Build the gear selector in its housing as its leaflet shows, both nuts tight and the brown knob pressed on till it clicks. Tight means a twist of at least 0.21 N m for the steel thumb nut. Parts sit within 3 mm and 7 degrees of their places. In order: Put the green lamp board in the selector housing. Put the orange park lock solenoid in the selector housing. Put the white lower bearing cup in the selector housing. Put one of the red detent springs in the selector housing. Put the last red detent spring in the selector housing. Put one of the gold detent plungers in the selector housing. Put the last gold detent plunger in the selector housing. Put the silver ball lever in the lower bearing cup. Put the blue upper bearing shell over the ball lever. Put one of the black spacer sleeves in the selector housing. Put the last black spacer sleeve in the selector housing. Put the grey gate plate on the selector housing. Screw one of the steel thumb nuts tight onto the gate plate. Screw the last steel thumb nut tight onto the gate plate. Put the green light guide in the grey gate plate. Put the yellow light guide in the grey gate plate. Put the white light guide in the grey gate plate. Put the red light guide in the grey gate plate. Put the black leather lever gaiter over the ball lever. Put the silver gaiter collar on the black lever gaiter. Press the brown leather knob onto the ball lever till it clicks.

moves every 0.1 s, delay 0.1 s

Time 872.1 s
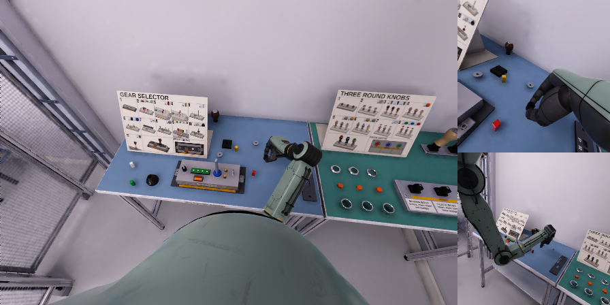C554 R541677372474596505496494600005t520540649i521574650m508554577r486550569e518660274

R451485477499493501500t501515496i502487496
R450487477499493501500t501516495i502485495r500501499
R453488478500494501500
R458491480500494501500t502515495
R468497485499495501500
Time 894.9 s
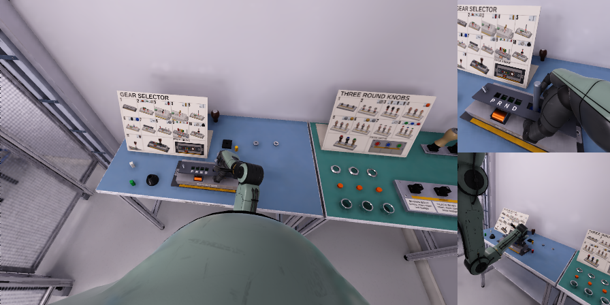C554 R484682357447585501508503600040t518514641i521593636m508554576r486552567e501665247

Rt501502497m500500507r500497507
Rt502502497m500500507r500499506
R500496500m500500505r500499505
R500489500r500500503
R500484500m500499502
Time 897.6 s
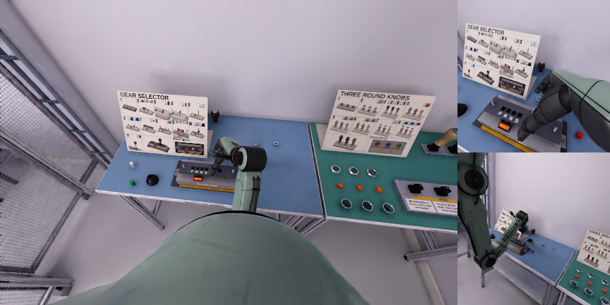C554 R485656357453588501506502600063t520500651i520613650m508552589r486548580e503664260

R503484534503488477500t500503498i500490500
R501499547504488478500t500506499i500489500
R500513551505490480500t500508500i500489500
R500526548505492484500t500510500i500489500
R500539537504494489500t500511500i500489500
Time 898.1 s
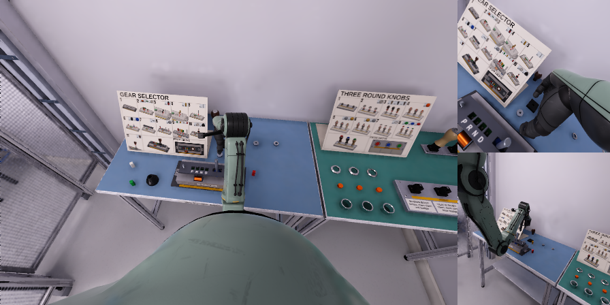C554 R488655378491600501485497599047t520509649i520596650m508552589r486548580e502658284

R500550524504497494500t500510500i500495500
R500554512503499497500t500510500i500496500
R500551504t500499500i500497500
R500542500t500503499i501491498m500500498r500501498
R500532499t500501500i500499500m500500501r500501500
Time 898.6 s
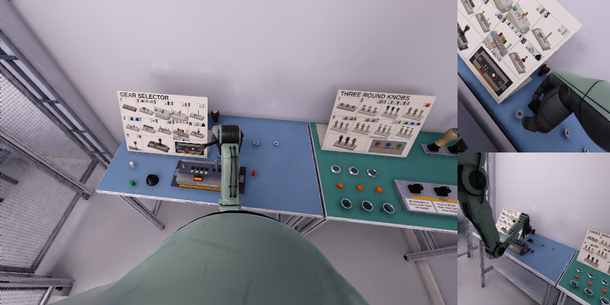C554 R488680388499600504480496598031t520520649i520587650m508552589r486548580e500659280

R500521499t500505500m500500501
R500510499t500502500i499501500m500500501r500500501
R500503499t500507499i500493499m500500498r500500498
Rt500502500i500501500m500501500r500499500
Rm500500501
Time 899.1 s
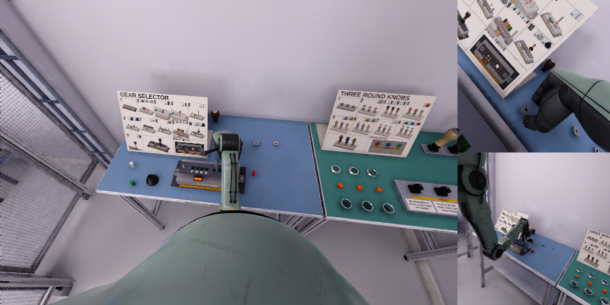C554 R488688388499600505480495598023t520526648i520583649m508552588r486549579e500661275

hold
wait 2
R500501500
R499502501
R499503501
R500504500
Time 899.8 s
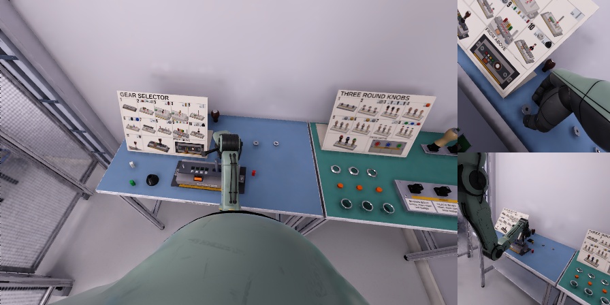C554 R488689388499600505480495598026t520525649i520587650m508552590r486548580e500661275

R500505500
R500505500
R500505500
R500505500
R500505500
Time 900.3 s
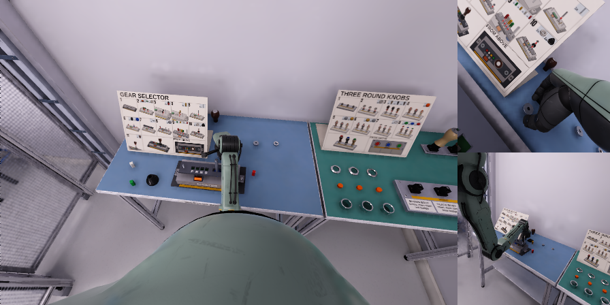C554 R488691388499600505480495598026t520525649i520587650m508552590r486548580e500661275

R500504500
R500504500
R500505499
R500505499
R500500500
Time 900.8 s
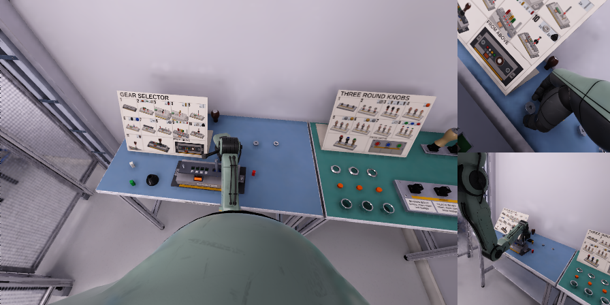C554 R488693388499600505480495598026t520525649i520587650m508552590r486548580e500661274

hold
hold
hold
hold
hold
hold
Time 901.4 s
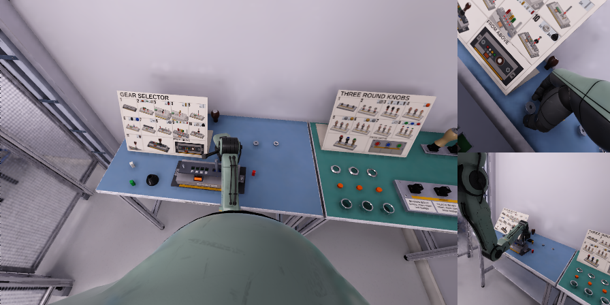C554 R488693388499600505480495598026t520525649i520587650m508552590r486548580e500661274

Rt500504500i500496500
Rt500505500i500495500
Rt500505500i500495500
Rt500504500i500495500
Rt499504500i500495500
Rt499504500i500495500
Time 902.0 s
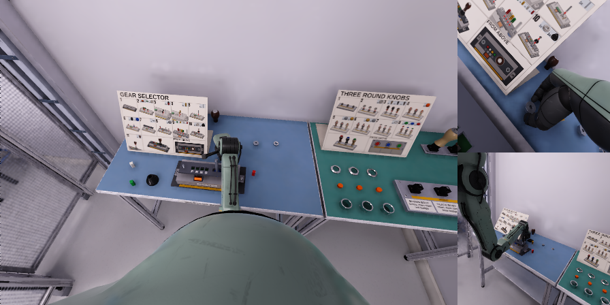C554 R488693388499600505480495598018t520530649i520581650m508552590r486548580e500661274

R500500500t500505500i501495500
Rt501500500i500494500
Rt501504499i501495499m500500499
Rt501510497i501490497m500500497r500501497
R500495500t501517495i502486495m500499496r500500496
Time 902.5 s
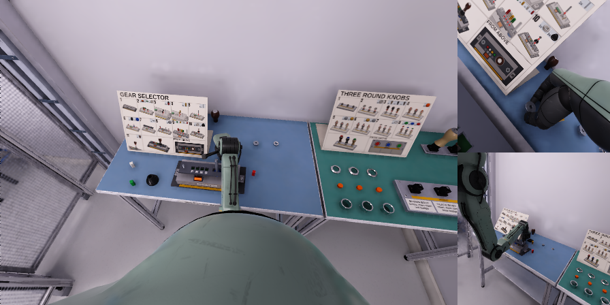C554 R488693388499600505480495598014t520532649i521577651m508552589r486548579e500661274

R500487500m500500496
R499474499500499500500t501517496i502485496m500500496r500500497
R497461497t501516496m500500496r500500497
R488456492500496500500m500500496r500500497
R475458484500493500500m500500496r500501497
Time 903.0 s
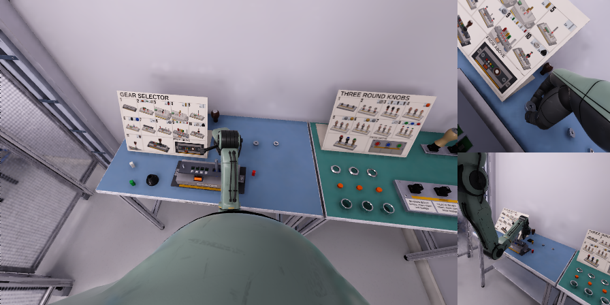C554 R487680387499600506479494598011t519534648i521577650m508552583r486548574e500660277

R464468475499490500500m500500496r500501497
R457479470499488500500
R454488468499487500500m500500497r500501497
R453493468499487500500
R456496470500487501500m500501498r500501498
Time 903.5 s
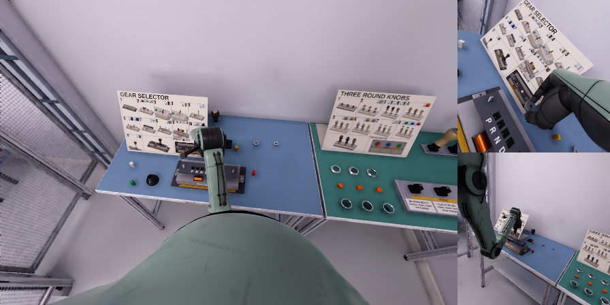C554 R466667372499600505459495591011t519534648i521577650m508552578r486550569e496661275

R461499472500488501500
R470503479499491501500t502515496m500502499r500502499
R481508487499494501500
R491509494
R497505498
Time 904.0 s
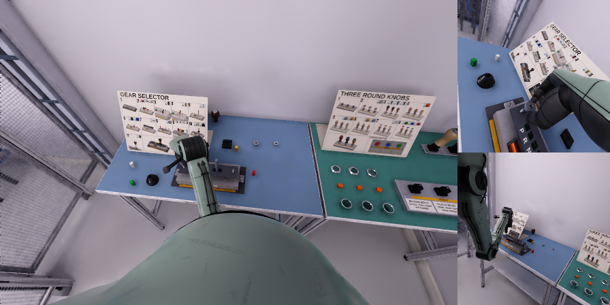C554 R449669361497600505445495583012t519534648i521577650m508554576r486552567e493662269

R500501500
hold
R500500500
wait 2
R500500500
R500501500
R500503501499500499500
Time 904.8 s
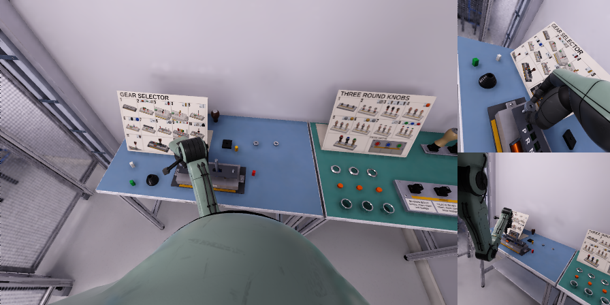C554 R449670361497600505445494583012t519534648i521577650m508554576r486552567e493662268

R500505501
R500505501
R500505500
R500505500
R500505500
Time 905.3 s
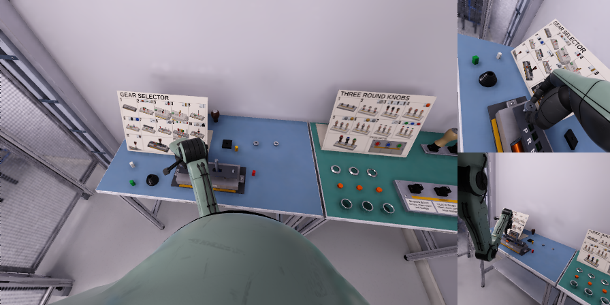C554 R449672361498600504445496583012t519534648i521577650m508554576r486552567e493663268

R500505500
R500505500
R500505500
R500505499
R500504500
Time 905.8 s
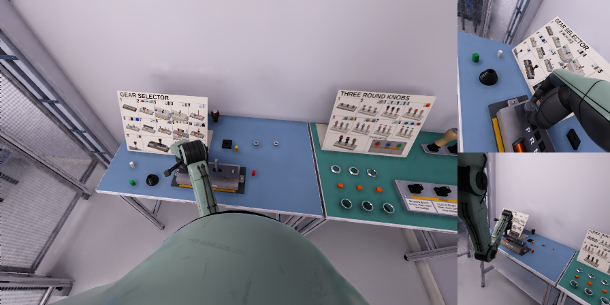C554 R449675361498600504445496583012t519534648i521577650m508554576r486552567e494663266

R500500500
hold
hold
hold
hold
hold
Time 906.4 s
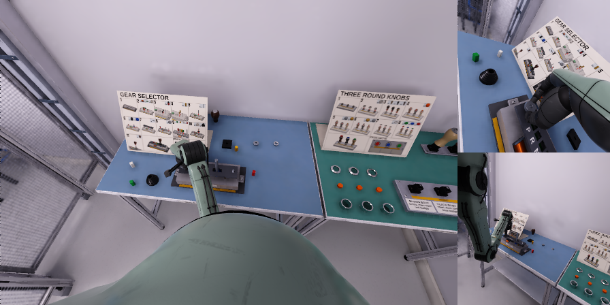C554 R449675361498600504445496583014t519533649i520577650m508554576r486552567e494663266

Rt502514497
Rt501507499i501493498
Rt500499500i500501500
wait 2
Rt500499500i500501500
hold
R494501496499500499500
R485502491497500498500
R487502485496500498500
R500501480t501501500i500501500m500498503r500498503
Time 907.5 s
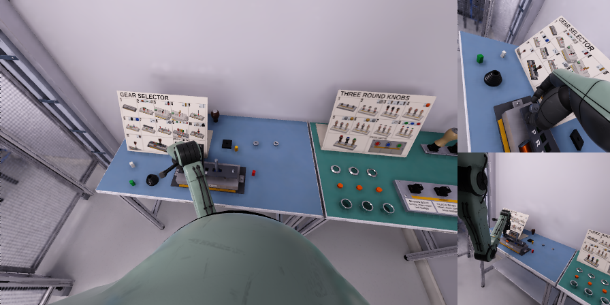C554 R446676359499600502445498583016t519532649i520580651m508554576r486552567e492663266

R512500489m500499504r500497507
R519499507m500499509r500497508
R523500517i499499499m500499508r500499507
R531500519m500500507
R528501519i498487498r500500502
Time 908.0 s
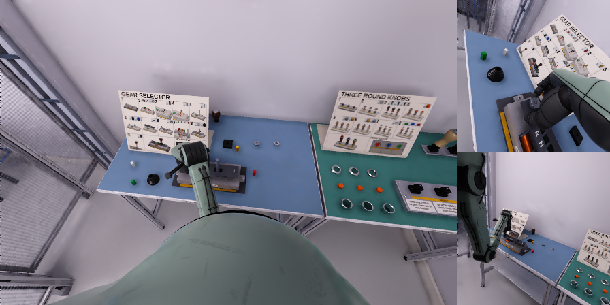C554 R453676359500600500444500583021t520533649i520592652m508552585r486549576e496663265

R510499520i501486498
R491499520t500502500i500495499m499500503r500499502
R480500519t499500500i500501500
R479501509t500499500r500500502
R481500492t500499500
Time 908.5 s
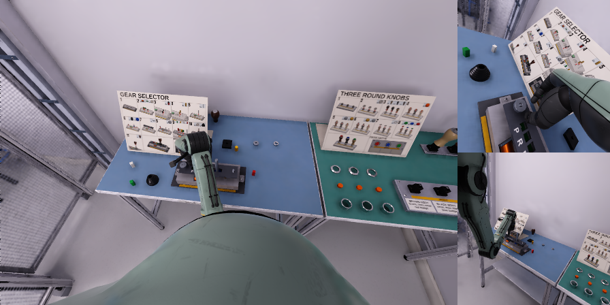C554 R452676368500600499445501583013t519533649i521578650m508552590r486548579e494661274

R479499483
R473499482
R476499481t513505500
R488499479t517515500
R505500479t508511499
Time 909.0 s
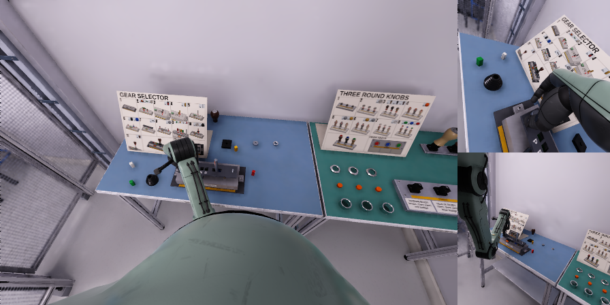C554 R441676361500600500445500583022t516525649i521579650m508553590r486548580e490662271

R518501481t500502500
R523500492t497499500
R521500508t496498500
R522501517
R532501520i498499500
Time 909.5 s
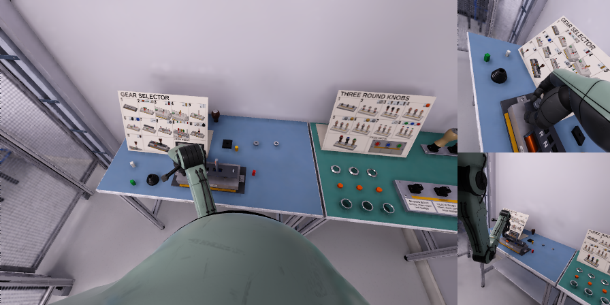C554 R449676356499600499443500582015t520533649i523581650m507553590r486549580e495663265

R532501523
R514500522i499485498
R492499520i499493499
R478500518i500499500
R476500507
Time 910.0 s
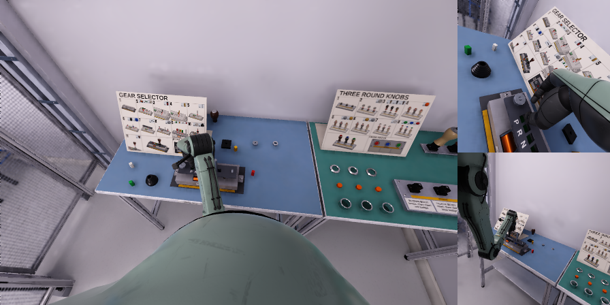C554 R454676366499600499445500583014t520533649i520578650m508552590r486549580e493662272

R480500491i500502500
R479499483
R473499483t507501501
R475499481t513506500
R488500479t516515499
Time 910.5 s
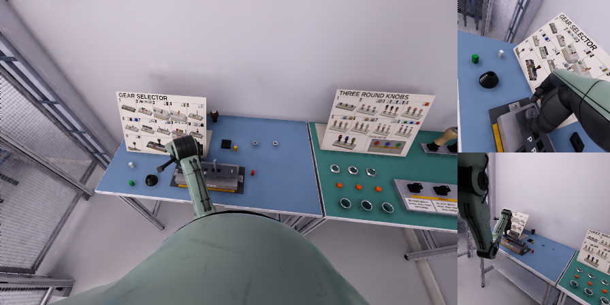C554 R442676362500600499445501583027t512520650i521579650m507553590r486549580e489661272

R506501480t507511498
R519500481t500502500
R523499492t497499500
R521500508
R522501517t498498500i499500500
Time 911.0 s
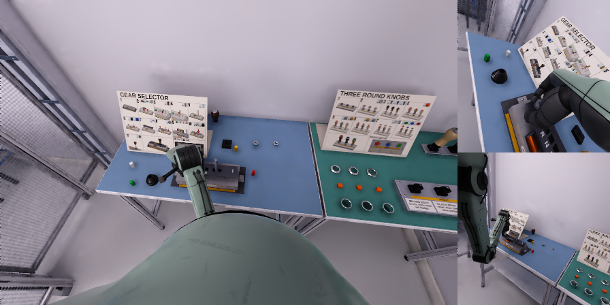C554 R447676355499600500444500583014t521534648i522580650m507553590r486549580e493664264

R532501520
R532501522i496493499
R514500521i499486498
R497499516i500494499
R491500507i500499500
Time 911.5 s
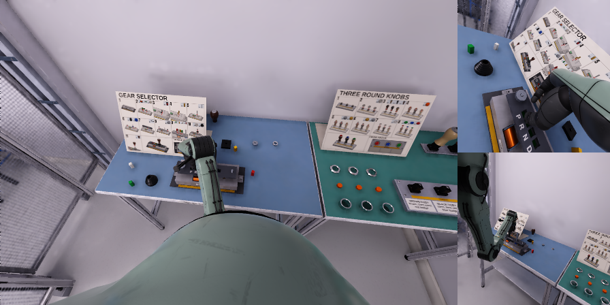C554 R456676363499600499445500583015t520532648i520580650m508552590r486549580e493662269

Ri500501500
hold
hold
hold
hold
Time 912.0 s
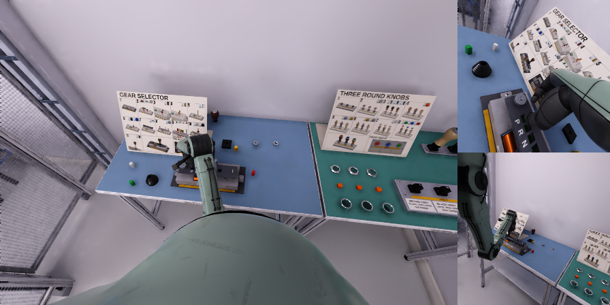C554 R455676365500600499445500583015t520532648i521579650m508553590r486549580e493662271

hold
R500500501
hold
R500500500
hold
